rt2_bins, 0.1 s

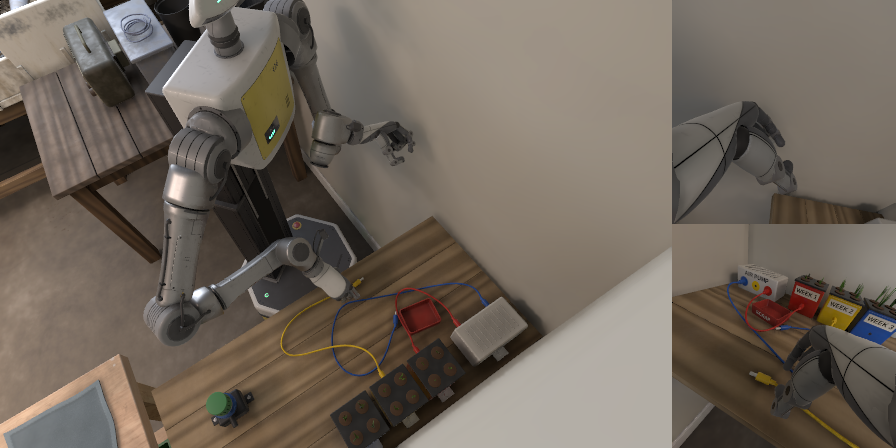R 382 -258 881, 18 28 -94, 85 -52 1, 14, tips 16 30 122, 18 72 123, 7 47 80, -11 43 71. L 465 55 1145, 77 -28 -57, -34 -94 0, 13, tips 16 -30 122, 18 -71 123, 7 -47 80, -11 -43 71. Base. Camera 580 -657 2023, -23 45 -86, 94 32 -9

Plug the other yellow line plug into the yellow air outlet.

0 130 132 126 128 128 128 223 128 128 128 128 128 128 128 128 128 128 128 128 128 128 128 128 128 128 224 128 128 128 128 128 128 128 128 128 128 128 128 128 128 128
